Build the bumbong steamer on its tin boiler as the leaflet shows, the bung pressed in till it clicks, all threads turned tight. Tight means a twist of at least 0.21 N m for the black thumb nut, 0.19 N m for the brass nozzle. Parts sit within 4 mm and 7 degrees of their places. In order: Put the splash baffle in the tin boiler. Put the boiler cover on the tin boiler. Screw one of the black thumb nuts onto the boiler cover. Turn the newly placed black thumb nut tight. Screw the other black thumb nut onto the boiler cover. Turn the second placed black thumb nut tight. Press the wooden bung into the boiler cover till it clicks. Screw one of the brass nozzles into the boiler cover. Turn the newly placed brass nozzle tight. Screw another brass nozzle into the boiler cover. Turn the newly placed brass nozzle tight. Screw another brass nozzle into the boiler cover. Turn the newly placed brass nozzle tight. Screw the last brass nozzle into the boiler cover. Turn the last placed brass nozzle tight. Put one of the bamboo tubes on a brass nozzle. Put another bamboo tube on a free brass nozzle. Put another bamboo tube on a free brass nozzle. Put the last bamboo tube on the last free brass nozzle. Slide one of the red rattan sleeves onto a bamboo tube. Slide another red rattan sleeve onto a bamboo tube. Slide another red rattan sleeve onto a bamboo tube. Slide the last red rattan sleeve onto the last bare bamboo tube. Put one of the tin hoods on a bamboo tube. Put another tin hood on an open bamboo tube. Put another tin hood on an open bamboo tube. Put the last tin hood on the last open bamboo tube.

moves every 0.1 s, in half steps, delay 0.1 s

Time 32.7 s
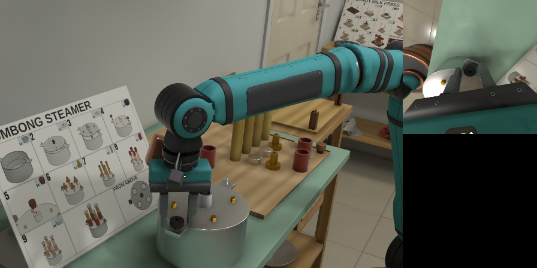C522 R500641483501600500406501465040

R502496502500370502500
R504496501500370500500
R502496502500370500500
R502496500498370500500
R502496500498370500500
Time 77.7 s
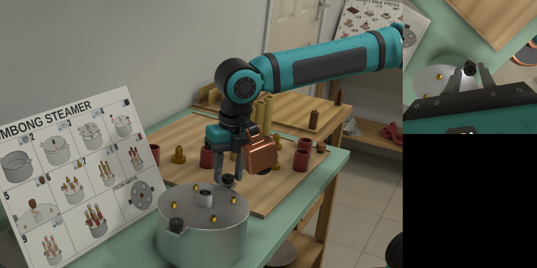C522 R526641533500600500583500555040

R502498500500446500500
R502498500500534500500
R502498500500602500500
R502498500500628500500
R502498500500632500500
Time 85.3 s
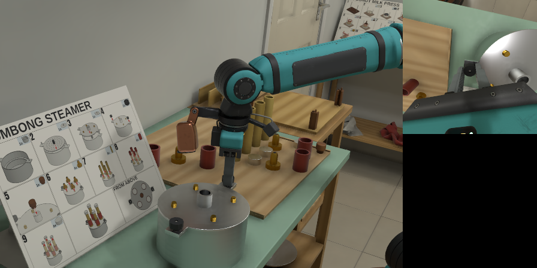C522 R527642533501600500469500405027

R502496500500632502500
R502496500500632500500
R502496500500632500500
R502496500500632500500
R502496500500632500500
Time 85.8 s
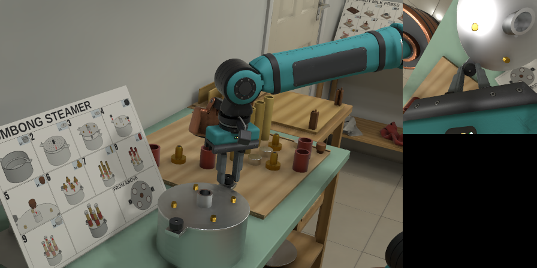C522 R526642533500600500403500477027

R502496500500632500500
R502498500500632500500
R502498500500630500500
R502496500500626500500
R502496500500610500500
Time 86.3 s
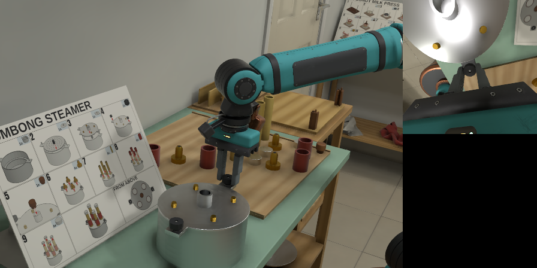C522 R526642533500600500428500570027

R502496500500570500500
hold
R502496500500506500500
hold
hold
R502496500500454500513
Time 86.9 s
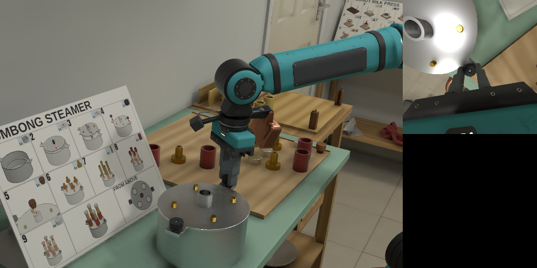C522 R526642533500600500453500588027

R502496500500408500500
R504498501500374500500
R504498501500368500500
R504498501500368502500
R502496500500368502500
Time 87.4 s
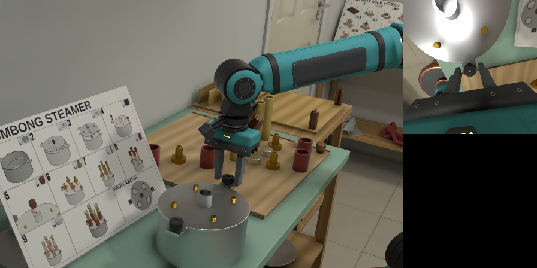C522 R527642533501600500406501534040

R502498502500368502500
R502498502500368500500
R502498502500368500500
R502496500500368500500
R504496500500368502500
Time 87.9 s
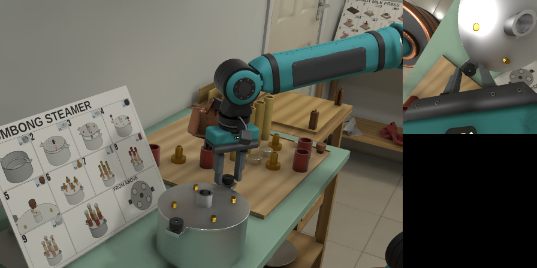C522 R526642533501600500422501438040

R504496500500368502500
R504498501498368500500
R502498502500368500500
R500498502500368500500
R502496500500368500500
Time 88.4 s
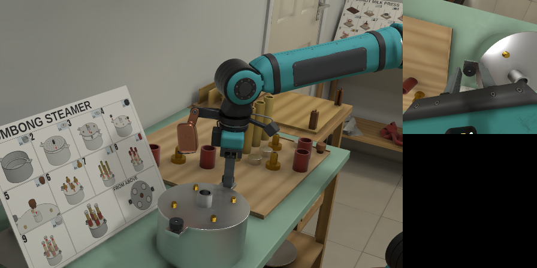C522 R526642533500600500512500401040

R502496502498368500500
R502498502498368500500
R502498502498368500500
R502498500500368500500
R502498500500368500500
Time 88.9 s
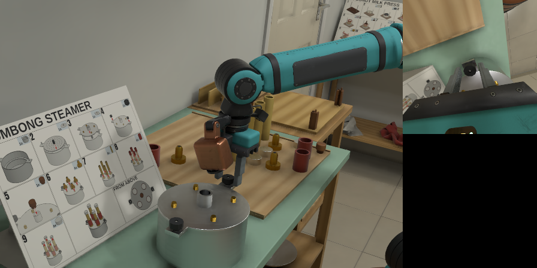C522 R526642533500600500591500459040

R502498500500368500500
R504496501500368500500
R504496501500368500500
R502496502500368500500
R502498500500370500460
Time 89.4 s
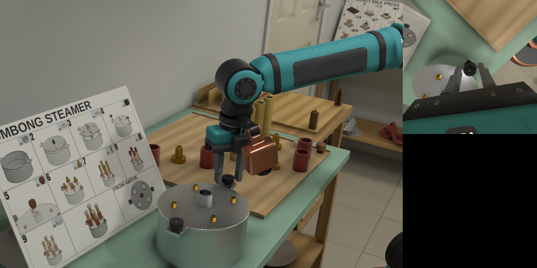C522 R527642533500600500583500556040

R502498500502426500500
R502498500502512500500
R502498500500588500500
R502498500500622500500
R502498500500630500500
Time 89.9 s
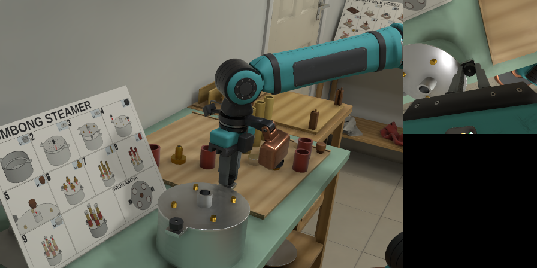C522 R526642533500600500575500566026

R502498500500632500500
R502498500500632500500
R502498500500630500500
R502498500500630500500
R502498500500630500500
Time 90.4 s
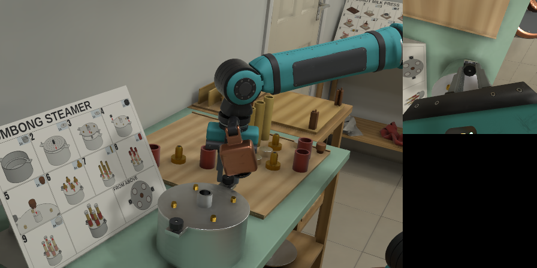C522 R526642533500600500596500472026

R502498500500630502500
R502498500500630502500
R502498502500630502500
R504498501500630500500
R504498501500630500500
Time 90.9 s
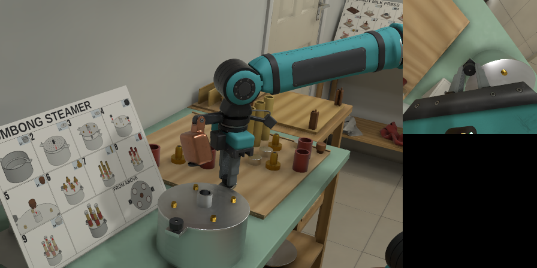C522 R526642533500600500528500404025

R504498500500630502500
R504498500500630500500
R504498500500632500500
R504498500500632500500
R504498500500632500500
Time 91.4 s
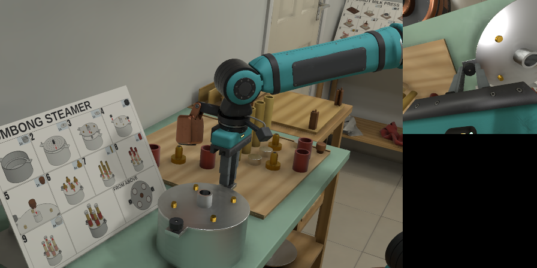C522 R526642533500600500434500425025

R504498500500630500500
R502498500500630500500
R502498500500630500500
R502498500500632500500
R502498500500618500500
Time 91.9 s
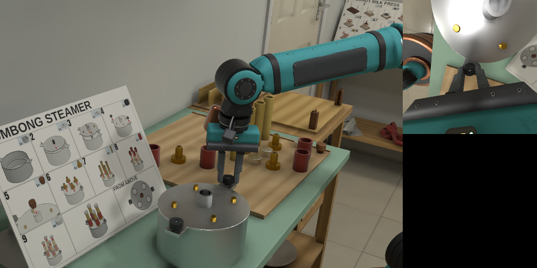C522 R527642533500600500401500515025

R502498500500586500500
R502498500500552500500
hold
hold
hold
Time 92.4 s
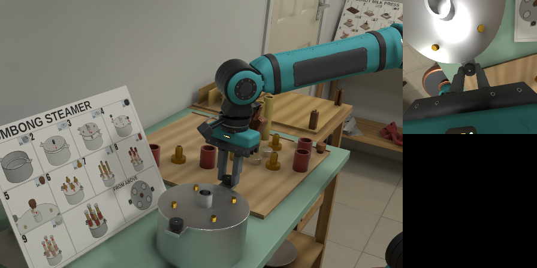C522 R527642533500600500420500560025

R502498500500504500517
hold
hold
hold
R502494502
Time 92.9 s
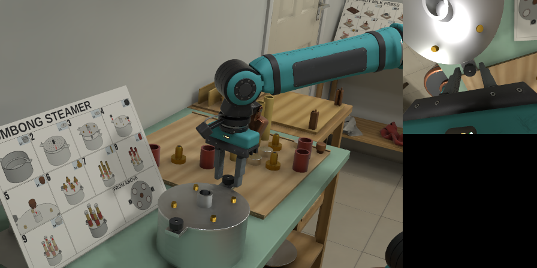C522 R527642533500600500421500561042

R502478502
R505460505
R519452522500500500503
R534458544
R556476576500498500500
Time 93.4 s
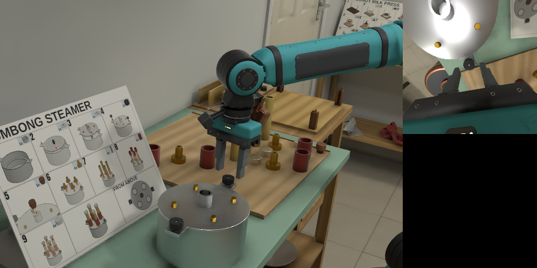C522 R529635536500600500421500561045

R573490602
R587504618500496500500
R592510626500496500500
R595516627500496500500
R593516629502496500500
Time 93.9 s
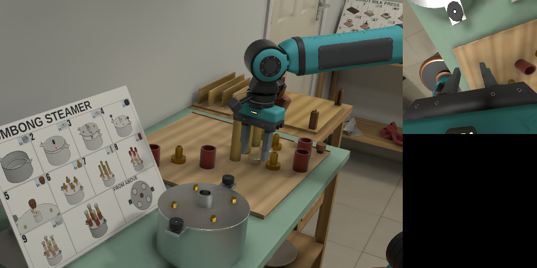C522 R546636561500600499419501559045

R593516629502496500500
R593516629502494500500
R595516627502494500500
R595516627504494500500
R593514629504494500500
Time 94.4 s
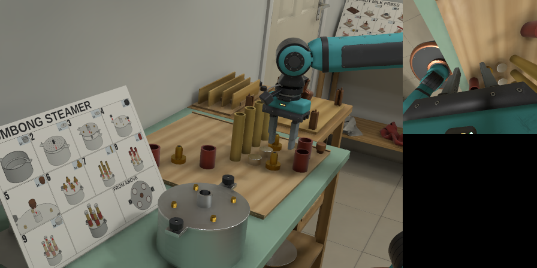C522 R567640589500600499417501556045

R593516629
R591516628502496500500
R590516624502496500500
R588516622
R588514620504496498500
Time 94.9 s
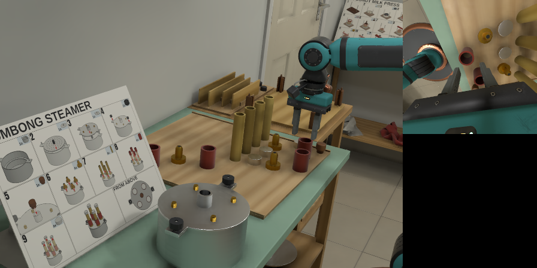C522 R587644616499600498415500553045

R583518613504496498500
R575524603
R561534583504498500500
R546542563
R527544537
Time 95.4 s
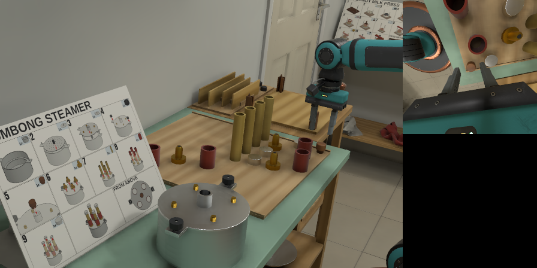C522 R602650637499600499414500551045

R514540518
R505526505
hold
R502502500
hold
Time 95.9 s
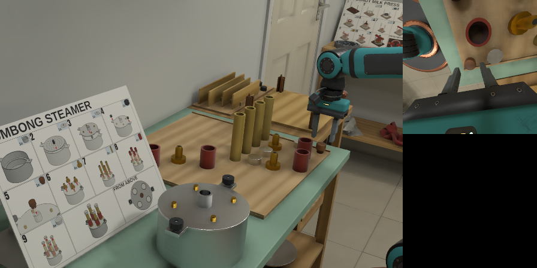C522 R604656640500600500414500551045

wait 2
R500520500
R500540500
R500544500
R502528500
R502512500
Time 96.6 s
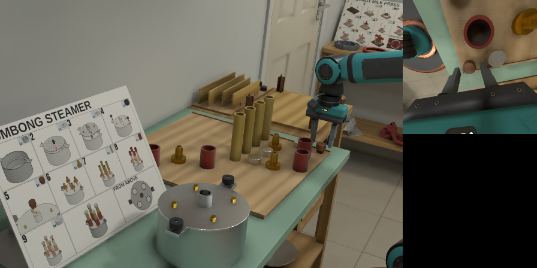C522 R603662640500600500414500551045

R502506498500500500460
R502502498500500500460
R502500498500500500465
R502498500
R502494500
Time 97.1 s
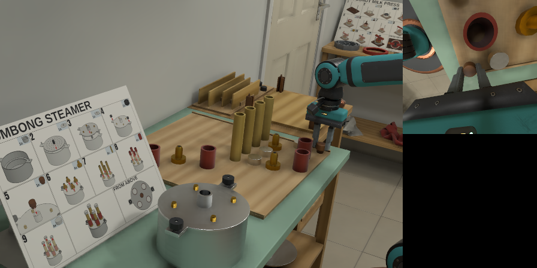C522 R604664640500600500414500551028

R500474498
R497450492
R487420477
R472406455
R450408426
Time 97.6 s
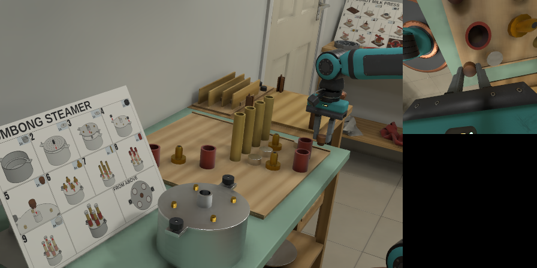C522 R601652637500600501414500551028

R435422401
R423444385498500500500
R420458379
R418472375
R418478375
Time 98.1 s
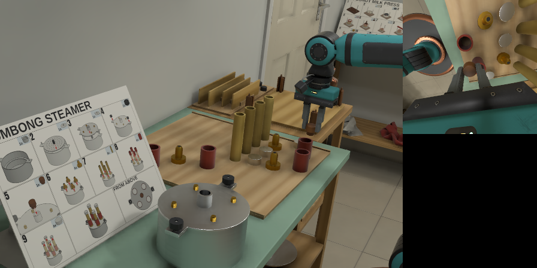C522 R585639613501600501414500551028

R415482372496502500500
R413480370
R413480368
R413480368498502502500
R413480368
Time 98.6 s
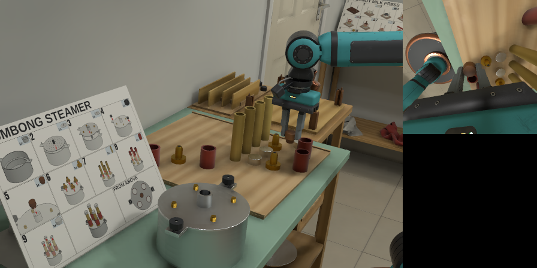C522 R566635585501600501415500552028

R413480368
R413480368
R413480368
R413480370
R413480370498502500500
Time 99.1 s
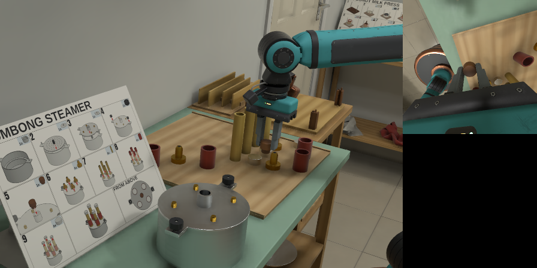C522 R546631556500600501415499553028

R413482370
R413480368
R413480370
R415480372
R421486381
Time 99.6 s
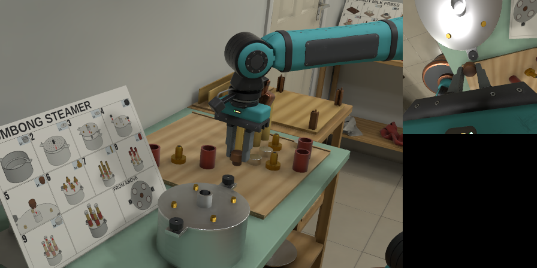C522 R527626528500600501416500554028

R428492392498502500500
R440504411
R453516429
R472526455
R487530477
